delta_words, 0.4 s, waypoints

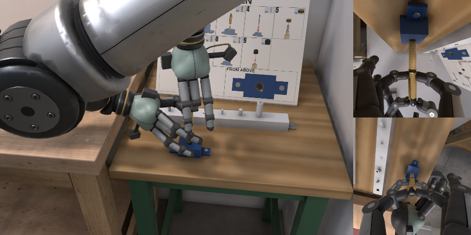R 13 439 618, 0 100 1, 21 2 -98, 11, tips 0 -16 129, 23 80 144, 0 13 131, -23 78 145. L 17 490 618, 93 37 0, 3 -9 100, 9, tips 0 15 129, 23 -77 145, 0 -12 130, -23 -77 145. Base. Camera 1405, -2 61 79, 100 4 0

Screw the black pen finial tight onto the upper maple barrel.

R right 0 ccw 45 tipright 1 open 6t500496499i500500500m500502500r500500500 L away 1 tipaway 0 close 9t500485491i500499500m500529472r500499500 B500500500
